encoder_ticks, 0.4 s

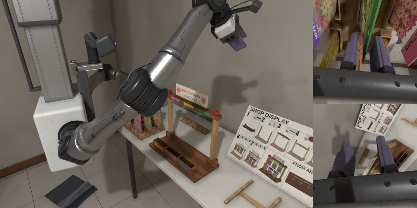R joints 140 34 -101 56 -82 86 65, 611 -330 660, 71 0 -71, -49 -72 -49, 38. L joints 99 62 -101 122 92 -85 -13, 432 286 152, 0 0 -100, -96 -29 0, 22. Torso joints 188. Camera 120 -941 801, 27 86 -44, 94 -32 -4
3642,2437,903,2688,1113,3028,2787,38,3171,2753,902,3436,3097,1078,1896,22,188

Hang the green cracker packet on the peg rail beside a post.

3642,2437,903,2688,1113,3028,2787,38,3171,2753,902,3436,3097,1078,1896,0,188
